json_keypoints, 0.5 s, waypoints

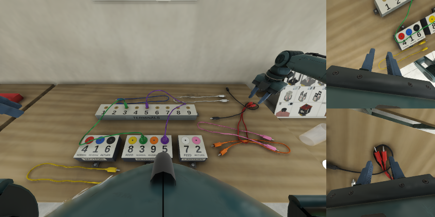R 556 -499 51, 1 1 -100, -89 -45 -1, 41. L 322 420 211, 25 -22 -94, -66 -75 0, 30. Base. Head 0 46. Camera 110 0 432, 70 0 -72, 0 -100 0
{"right": {"points": [555.0, -499.9, 170.5, 583.5, -484.9, 50.9, 528.9, -512.5, 50.1]}, "left": {"points": [292.6, 445.6, 324.3, 305.9, 401.0, 211.0, 338.7, 438.1, 211.1]}, "base": [0.0, 0.0, 0.000], "head": [0.000, 0.798]}

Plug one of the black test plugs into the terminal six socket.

{"right": {"points": [554.7, -500.4, 137.6, 582.9, -485.6, 18.0, 528.9, -512.8, 17.2]}, "left": {"points": [292.8, 445.3, 324.4, 306.1, 400.7, 211.1, 338.9, 437.8, 211.1]}, "base": [-0.1, 0.1, 0.000], "head": [0.002, 0.797]}
